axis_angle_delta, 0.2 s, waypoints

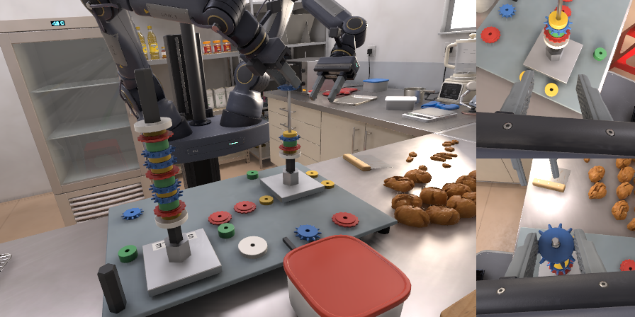R 469 114 1122, -12 70 -71, 98 18 0, 41. L 419 254 1062, 24 -67 -70, -94 -34 0, 48. Base. Camera 1092 -259 1213, -88 32 -36, 37 92 -8

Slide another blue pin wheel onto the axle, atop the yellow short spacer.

right position: 0.0 0.0 -6.9; rotation: -0.26 0.72 -0.64 0.1; gripper: 3.0
left position: -0.1 0.1 0.0; rotation: 0.41 0.26 -0.88 0.4
base: 0.0 0.0 0.0
